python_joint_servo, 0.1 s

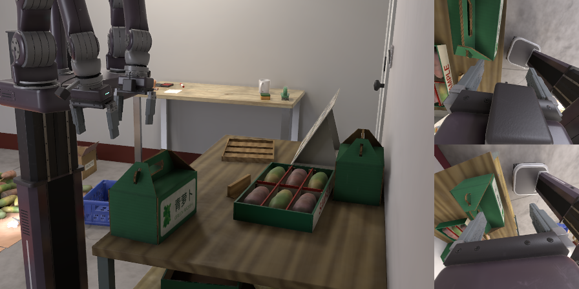R joints 17 10 30 113 17 32 -132, 350 -239 277, -3 17 -98, -99 -17 0, 94. L joints -41 4 46 97 14 26 -52, 321 -66 274, 3 -17 -99, -98 -18 0, 94. Torso joints 954. Base. Camera 1285 -1143 599, -51 82 -27, 84 53 2
right.servo_j([0.291, 0.181, 0.526, 1.978, 0.302, 0.558, -2.296])
right.gripper.move(0.094)
left.servo_j([-0.708, 0.073, 0.810, 1.685, 0.252, 0.450, -0.906])
left.gripper.move(0.094)
torso.move(0.954)
base.move(0.000, 0.000, 0.000)

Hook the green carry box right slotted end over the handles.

right.servo_j([0.290, 0.183, 0.526, 1.977, 0.301, 0.559, -2.295])
left.servo_j([-0.708, 0.072, 0.811, 1.685, 0.254, 0.450, -0.908])
